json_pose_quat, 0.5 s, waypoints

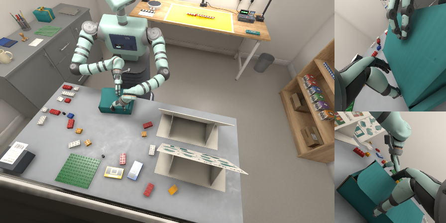R 431 12 910, 34 3 -94, 94 8 34, 81, tips 13 -10 103, 18 88 105, 3 89 105. L 563 29 866, 0 0 -100, -8 100 0, 56, tips 12 -5 105, 17 -74 106, 3 -74 105. Base. Camera 1157 333 1741, -57 3 -82, -5 100 7
{"right": {"position": [0.431, 0.012, 0.910], "rotation": [0.118, 0.665, 0.727, 0.128], "gripper": 0.081, "thumb": [0.013, -0.010, 0.103], "index": [0.018, 0.088, 0.105], "middle": [0.003, 0.089, 0.105]}, "left": {"position": [0.563, 0.029, 0.866], "rotation": [0.001, -0.038, 0.999, 0.001], "gripper": 0.056, "thumb": [0.012, -0.005, 0.105], "index": [0.017, -0.074, 0.106], "middle": [0.003, -0.074, 0.105]}, "base": [0.000, 0.000, 0.000]}

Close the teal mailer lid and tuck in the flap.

{"right": {"position": [0.434, 0.011, 0.911], "rotation": [0.193, 0.647, 0.707, 0.211], "gripper": 0.070, "index": [0.018, 0.087, 0.105], "middle": [0.003, 0.079, 0.105]}, "left": {"position": [0.561, 0.029, 0.866], "rotation": [0.001, -0.036, 0.999, 0.000], "gripper": 0.057, "thumb": [0.014, -0.004, 0.105], "index": [0.020, -0.074, 0.105], "middle": [0.003, -0.074, 0.106]}}
